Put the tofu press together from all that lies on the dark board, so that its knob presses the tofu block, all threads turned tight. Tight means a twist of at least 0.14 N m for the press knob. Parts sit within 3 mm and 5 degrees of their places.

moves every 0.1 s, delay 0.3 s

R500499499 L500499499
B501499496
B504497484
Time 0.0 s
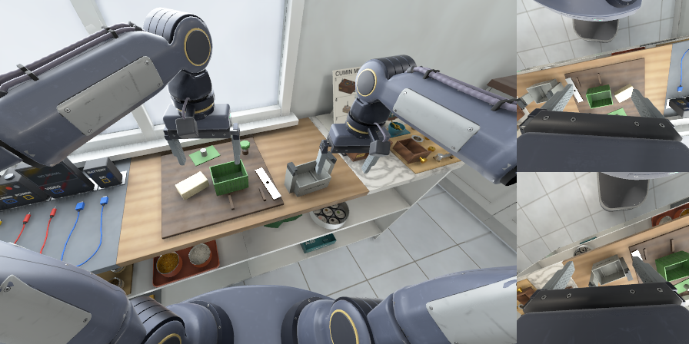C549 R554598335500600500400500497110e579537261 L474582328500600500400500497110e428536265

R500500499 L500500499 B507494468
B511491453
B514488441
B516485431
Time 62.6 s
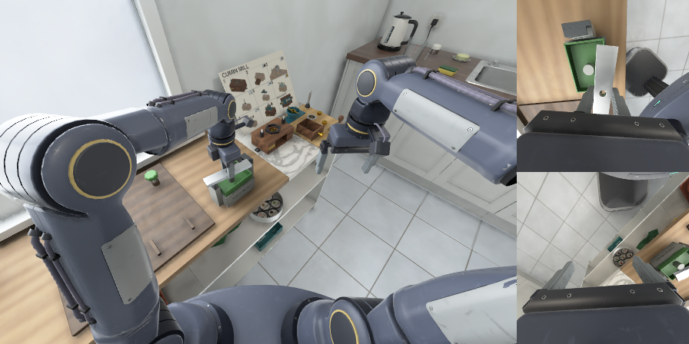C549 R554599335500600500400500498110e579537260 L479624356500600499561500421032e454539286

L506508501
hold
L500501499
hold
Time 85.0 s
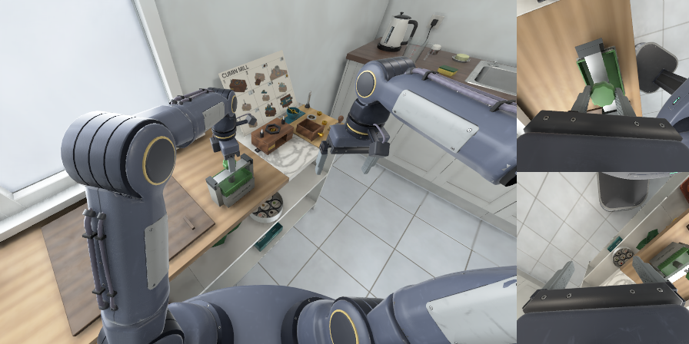C549 R554599335500600500400500498110e579537261 L476627366500600500520500402044e458544294

L499500499500558500500
L499500499500558500500
L499500499500560500500
L499500499500558500500
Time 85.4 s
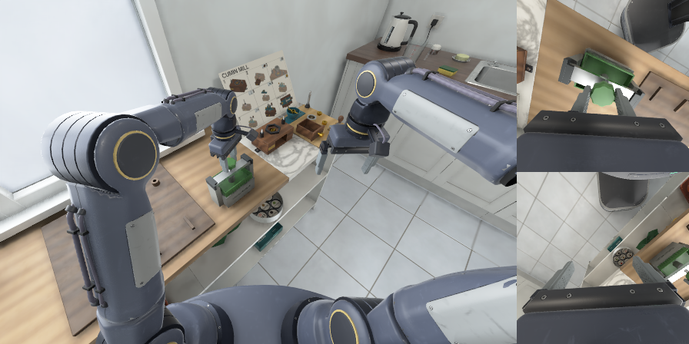C549 R554599335500600500400500498110e579537261 L476627366500600500449500414044e453544295

L499500499500559500500
L500500499500558500500
L500500499500559500500
L500500499500559500500
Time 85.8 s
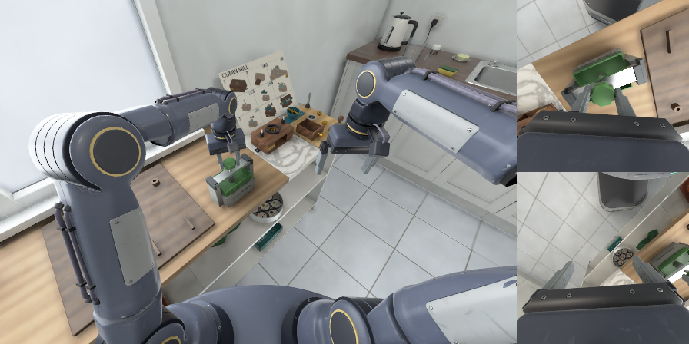C549 R554599335500600500400500498110e579537261 L476627366500600500402500481044e447545297

L500500499500560500500
L500500499500559500500
L500500499500558500500
L500500499500558500500
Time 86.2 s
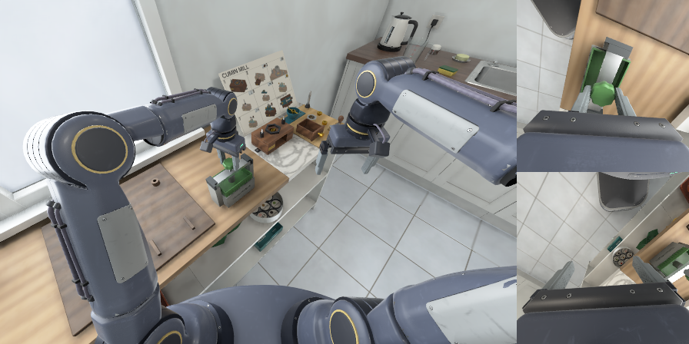C549 R554599335500600500400500498110e579537260 L476627366500600500420500560044e442547298

L499500499500558500500
L499500499500559500500
L500500499500558500500
L500500499500558500500
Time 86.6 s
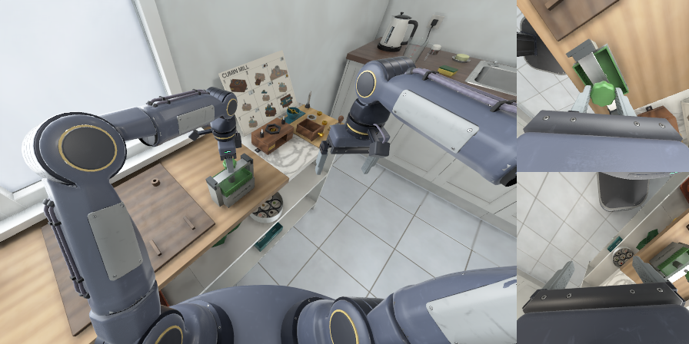C549 R554599335500600500400500498110e579537260 L476627366500600500501500600044e436550301

L500500499500559500500
L500500499500560500500
L499500499500560500500
L499500499500558500500
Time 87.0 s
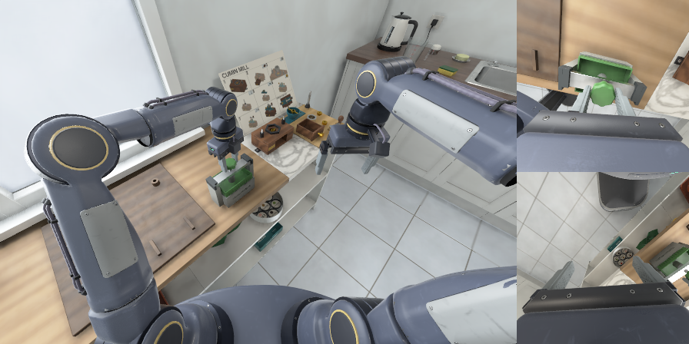C549 R554599335500600500400500498110e580537260 L476628366500600500574500567044e432552303

L499500499500555500511
L500500499500535500500
L500500499500515500500
hold
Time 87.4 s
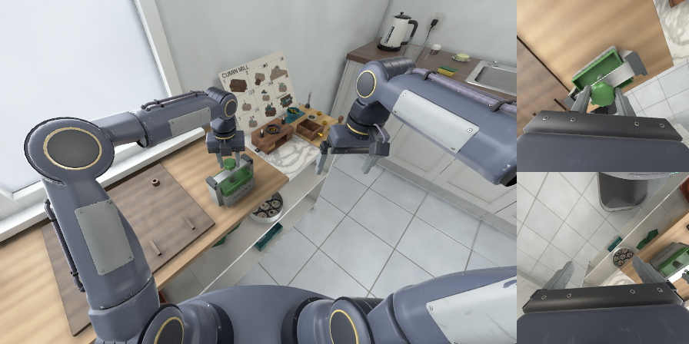C549 R554599335500600500400500498110e579537260 L476628366500600500600500499044e429555305

hold
hold
L500499499501476500500
L499499499501453500500
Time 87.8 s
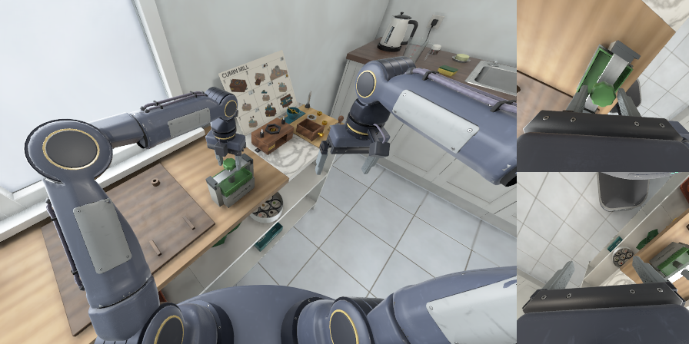C549 R554599335500600500400500498110e579537260 L476628366500600500595500468055e428556306

L500499499500442500500
L500499498500441500500
L500499499500442500500
L499499499500441500500
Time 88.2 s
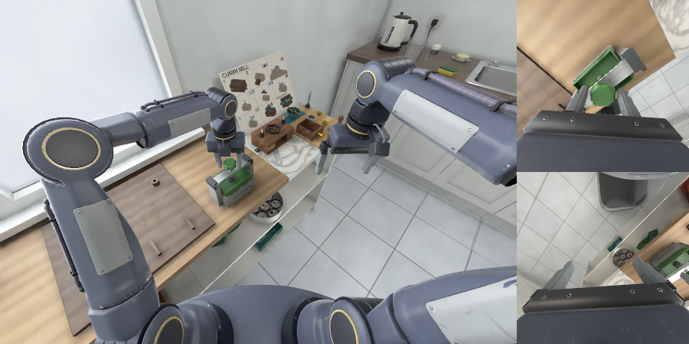C549 R554599335500600500400500498110e579537260 L476628366500600500600500509055e429555305

L499500499500441500500
L500499499500442500500
L500499499500441500500
L500499499500441500500
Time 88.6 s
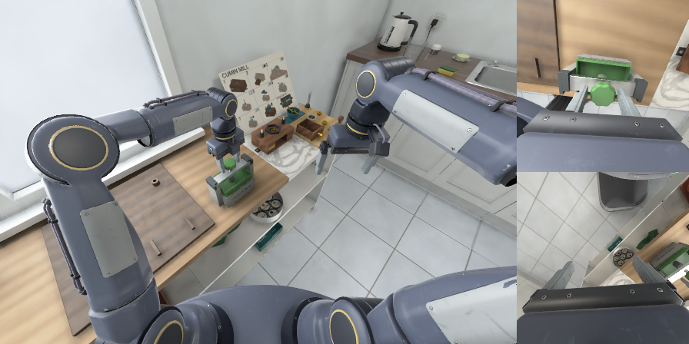C549 R554599335500600500400500498110e579537260 L476628366500600500560500580055e434552303

L500499499500442500500
L500499499500441500500
L499499499500441500500
L499500499500440500500
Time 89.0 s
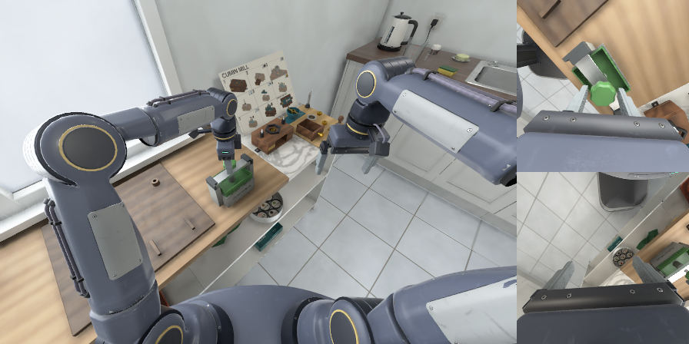C549 R554599335500600500400500498110e579537260 L476628366500600500481500598055e438549301

L500500499500441500500
L500500499500442500500
L500499499500442500500
L499499499500442500500
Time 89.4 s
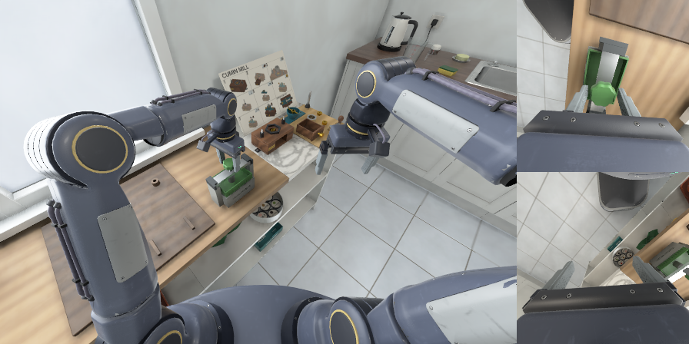C549 R554599335500600500400500498110e579537260 L476628366500600500409500542055e444546298

L500499499500442500500
L500499499500440500500
L500499499500441500500
L499499499500441500500
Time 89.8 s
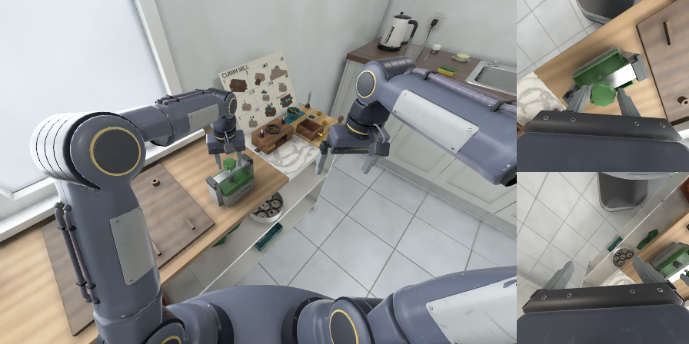C549 R554599335500600500400500498110e579537260 L476628366500600500404500471055e448545297

L499500499500442500500
L500500499500441500500
L500500498500442500500
L500499499500440500500
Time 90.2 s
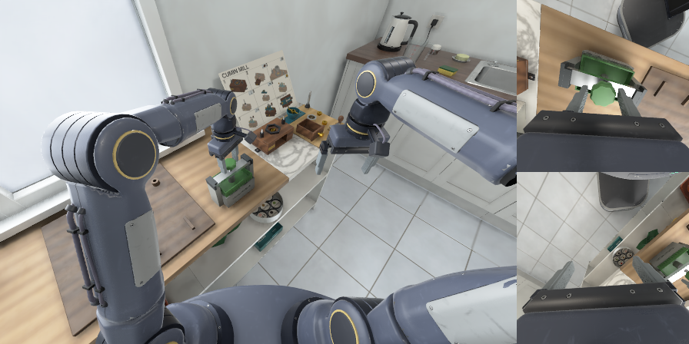C549 R554599335500600500400500498110e579537260 L476628366500600500458500409055e454544295

L499499499500441500500
L500499499500441500500
L500499499500441500500
L499500499500445500460
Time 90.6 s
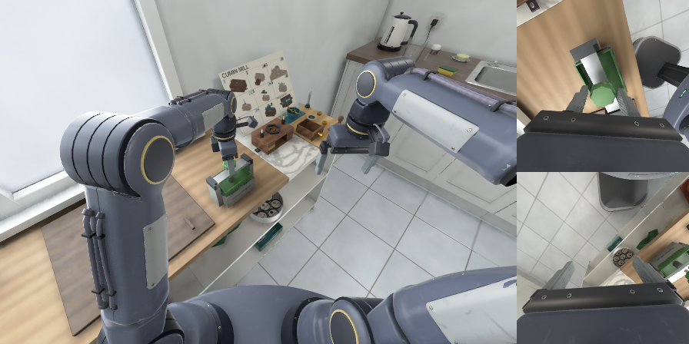C549 R554599335500600500400500498110e579537261 L476628366500600500548500413055e462544293

L499500499500465501460
L499499499500485501460
hold
hold
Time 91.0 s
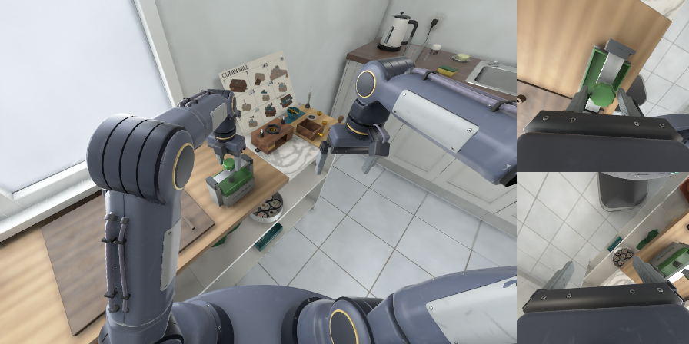C549 R554599335500600500400500498110e579537261 L476628366500600500594500466055e468545292

L500500499500501499460
L500500499500501500490
L500500499501500500490
L499500499501500500490
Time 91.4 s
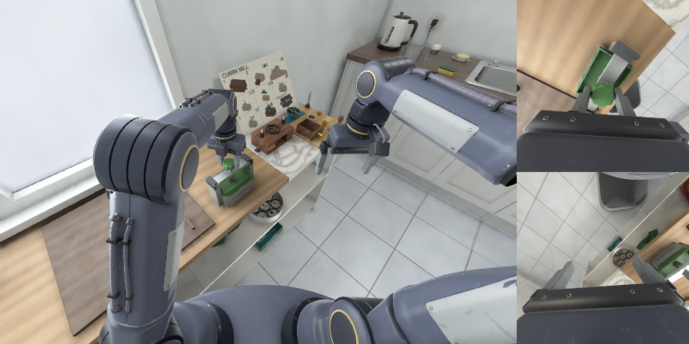C549 R554599335500600500400500498110e579537261 L476628366500600500595500468044e469545292

hold
hold
hold
hold
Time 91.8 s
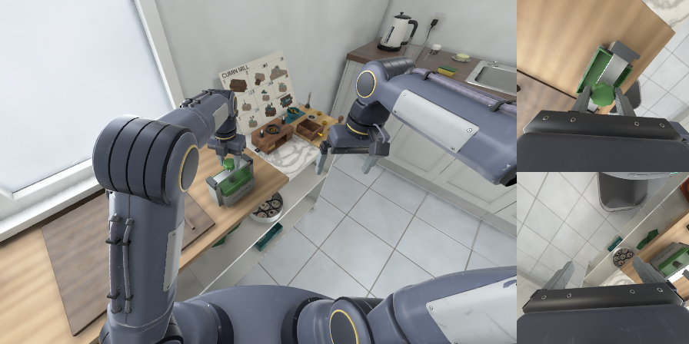C549 R554599335500600500400500498110e579537261 L476628366500600500595500468044e468545292

hold
L499500499500523500500
L499500499500546500500
L499500499500559499500
L499500499500559500500
L499500499500560500500
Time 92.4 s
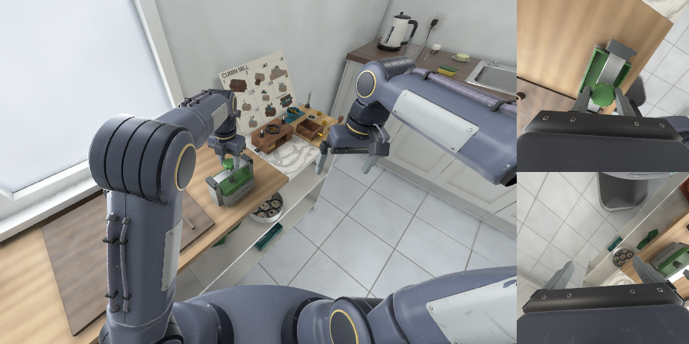C549 R554599335500600500400500498110e579537261 L476628366500600500586500449044e468545292

L499500499500558500500
L499500499500559500500
L499500499500559500500
L499500499500558500500
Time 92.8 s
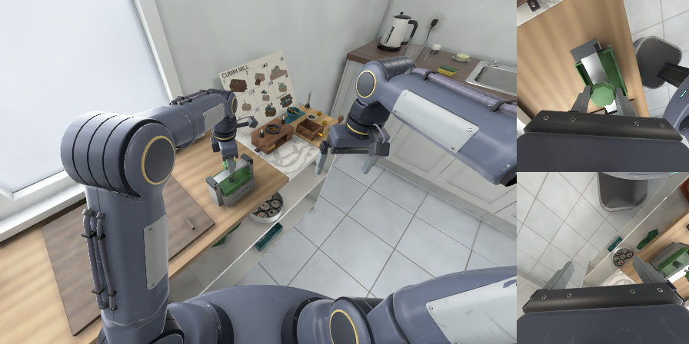C549 R554599335500600500400500498110e579537261 L476628366500600500520500402044e460544293

L499500499500559500500
L499500499500559500500
L499500499500559500500
L499500499500558500500
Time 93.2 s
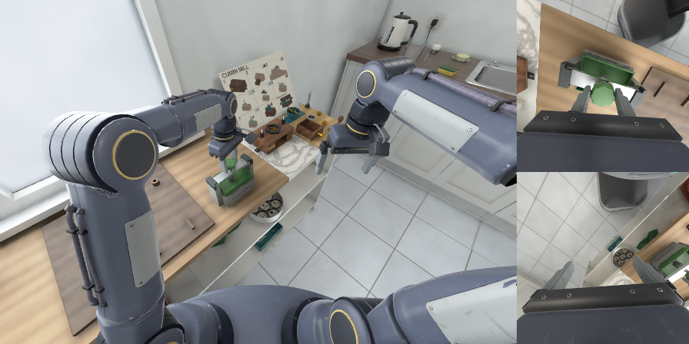C549 R554599335500600500400500498110e579537261 L476628366500600500432500426044e452544295

L499500499500558500500
L500500499500560500500
L500500499500558500500
L500500499500559500500
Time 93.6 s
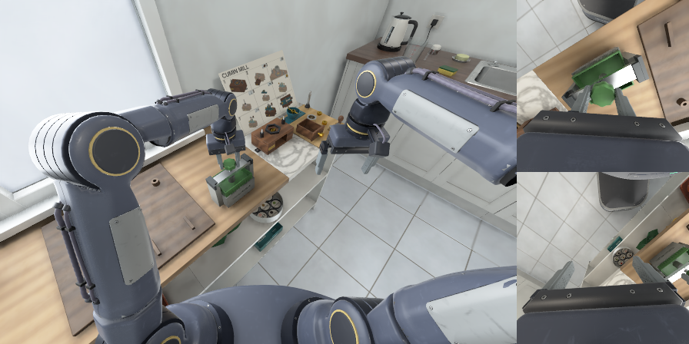C549 R554599335500600500400500498110e579537261 L476628366500600500400500491044e448545297

L500500499500560500500
L500500499500559500500
L500500499500558500500
L500500499500559500500
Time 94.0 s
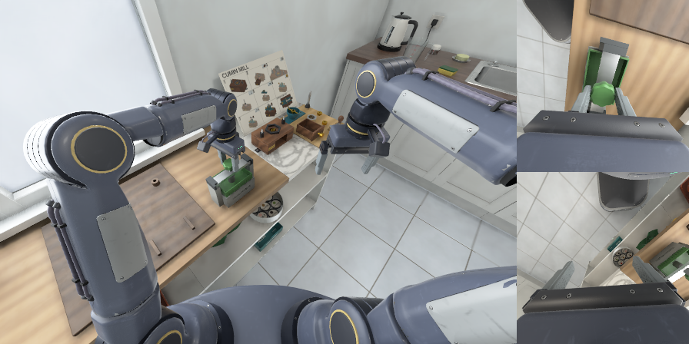C549 R554599335500600500400500498110e579537260 L476628366500600500434500575044e441547299

L500500499500558500500
L500500499500558500500
L500500499500559500500
L500500499500560500500
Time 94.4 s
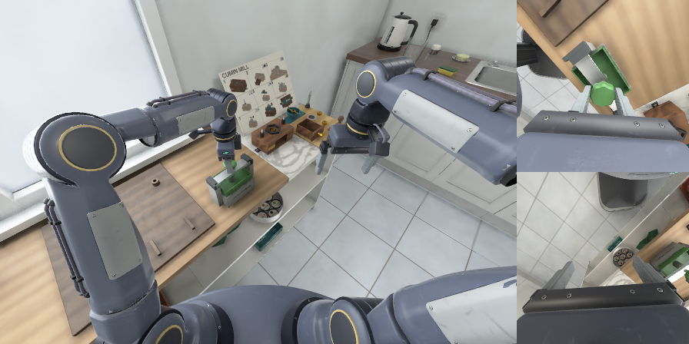C549 R554599335500600500400500498110e579537260 L476628366500600500501500600044e438549301

L499500499500560500500
L499500499500559500500
L499500499500559500500
L500500499500558500500
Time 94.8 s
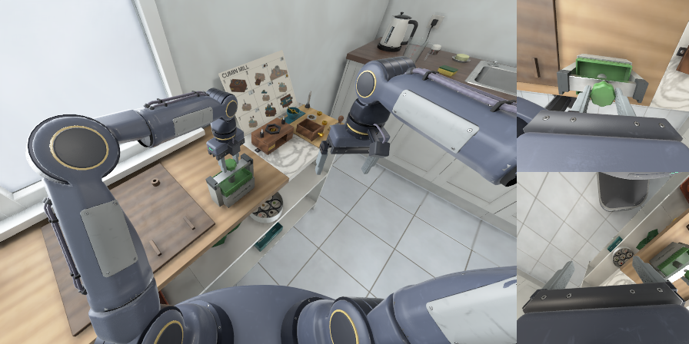C549 R554599335500600500400500498110e579537260 L477628366500600500575500567044e433552303

L500500499500555500511
L500500499500537500500
hold
hold
